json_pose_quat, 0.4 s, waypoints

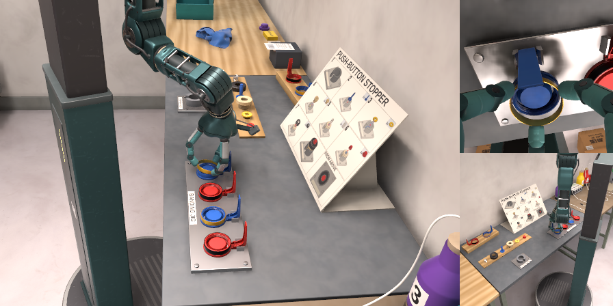R 151 -172 841, -20 0 -98, -85 -50 18, 52, tips 0 -34 152, 30 17 152, -30 17 152. Base. Camera -290 -1005 1486, 43 72 -54, 87 -49 5
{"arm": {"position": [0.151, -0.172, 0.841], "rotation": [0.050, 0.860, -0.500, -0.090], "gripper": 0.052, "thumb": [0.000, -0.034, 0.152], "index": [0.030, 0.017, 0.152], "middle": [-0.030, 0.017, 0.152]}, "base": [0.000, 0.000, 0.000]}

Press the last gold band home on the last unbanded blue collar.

{"arm": {"position": [0.149, -0.172, 0.833], "rotation": [0.003, 0.864, -0.503, -0.003], "gripper": 0.037, "thumb": [0.000, -0.013, 0.144], "index": [0.003, 0.002, 0.139], "middle": [-0.003, 0.004, 0.139]}, "base": [0.000, 0.000, 0.001]}
